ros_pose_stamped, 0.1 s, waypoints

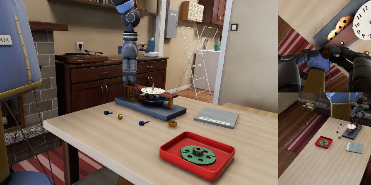R 660 46 85, 1 1 -100, 20 -98 -1, 27, tips 0 -25 158, 15 24 160, -15 24 160. Camera 845 -823 278, -15 95 -26, 98 17 4
pose: {position: {x: 0.6602, y: 0.0463, z: 0.0853}, orientation: {x: -0.995, y: -0.100, z: -0.004, w: 0.003}}
gripper: {position: 0.0267}
thumb: {thumb_x: 0.0000, thumb_y: -0.0255, thumb_z: 0.1583}
index: {index_x: 0.0152, index_y: 0.0238, index_z: 0.1597}
middle: {middle_x: -0.0152, middle_y: 0.0237, middle_z: 0.1599}

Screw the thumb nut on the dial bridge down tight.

pose: {position: {x: 0.6603, y: 0.0463, z: 0.0846}, orientation: {x: -0.995, y: -0.099, z: -0.004, w: 0.004}}
gripper: {position: 0.0260}
thumb: {thumb_x: 0.0000, thumb_y: -0.0254, thumb_z: 0.1584}
index: {index_x: 0.0152, index_y: 0.0228, index_z: 0.1595}
middle: {middle_x: -0.0152, middle_y: 0.0231, middle_z: 0.1598}
